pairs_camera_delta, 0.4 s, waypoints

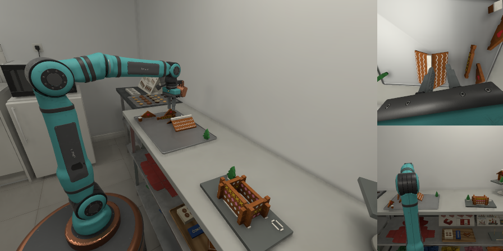R -107 -111 1047, -4 91 42, -74 -31 60, 28. Camera 473, 5 -91 -42

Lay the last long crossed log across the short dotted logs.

position x=-41 y=-14 z=+105 rotation rx=-0.3 ry=+11.4 rz=+5.9
